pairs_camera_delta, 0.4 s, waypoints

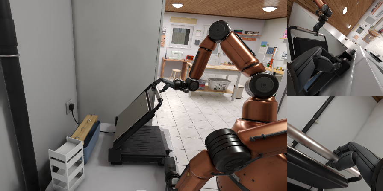R 61 -28 932, -78 62 0, -62 -78 -14, 11, tips 12 25 105, 18 48 105, 4 48 105, -10 51 102. L 118 338 849, -15 28 95, 2 96 -28, 0, tips 12 -33 104, 18 -41 105, 3 -40 105, -10 -38 102. Camera 630, 8 -94 -33

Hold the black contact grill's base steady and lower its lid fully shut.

R: position x=+62 y=+66 z=+28 rotation rx=-0.2 ry=+0.0 rz=-0.8 grip=-11 thumb thumb_x=+2 thumb_y=+10 thumb_z=-2 index index_x=+0 index_y=-3 index_z=-1 middle middle_x=+0 middle_y=-2 middle_z=-1 ring ring_x=+0 ring_y=+0 ring_z=+0 | L: position x=-1 y=+4 z=+4 rotation rx=-0.2 ry=-0.9 rz=-0.4 thumb thumb_x=+0 thumb_y=-4 thumb_z=-1 index index_x=+0 index_y=+1 index_z=-1 middle middle_x=+0 middle_y=+1 middle_z=-1 ring ring_x=+0 ring_y=+0 ring_z=+0
